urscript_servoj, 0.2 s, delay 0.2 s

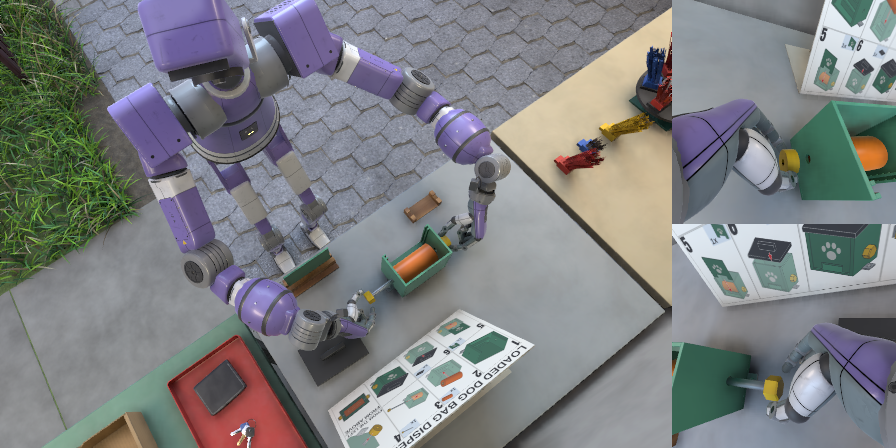R joints 68 18 -39 65 70 -74 51, 559 -10 889, -44 74 -51, 78 3 -63, 28, tips 15 17 124, 15 76 125, 6 44 74, -10 40 66. L joints 60 44 -30 63 91 -69 16, 557 264 890, -26 -73 -62, -93 2 37, 15, tips 14 -26 124, 15 -68 125, 7 -45 63, -10 -43 56. Torso joints 465. Base. Camera 759 -144 2037, -34 16 -93, 58 81 -7
servoj([1.1810, 0.3101, -0.6762, 1.1367, 1.2158, -1.2919, 0.8874]) # right
rq_move(181) # right
set_thumb([0.015, 0.017, 0.124]) # right
set_index([0.015, 0.076, 0.125]) # right
set_middle([0.006, 0.044, 0.074]) # right
set_ring([-0.010, 0.040, 0.066]) # right
servoj([1.0533, 0.7623, -0.5178, 1.1005, 1.5830, -1.2021, 0.2805]) # left
rq_move(215) # left
set_thumb([0.014, -0.026, 0.124]) # left
set_index([0.015, -0.068, 0.125]) # left
set_middle([0.007, -0.045, 0.063]) # left
set_ring([-0.010, -0.043, 0.056]) # left
set_torso([0.465])
set_base([0.000, 0.000, 0.0000])

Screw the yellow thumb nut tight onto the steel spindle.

servoj([1.1651, 0.3050, -0.6819, 1.1572, 1.1998, -1.2766, 0.9107]) # right
rq_move(193) # right
set_thumb([0.015, 0.022, 0.124]) # right
set_index([0.015, 0.072, 0.125]) # right
set_ring([-0.009, 0.040, 0.066]) # right
rq_move(254) # left
set_thumb([0.015, -0.042, 0.120]) # left
set_index([0.017, -0.051, 0.120]) # left
set_base([0.000, 0.000, 0.0001])
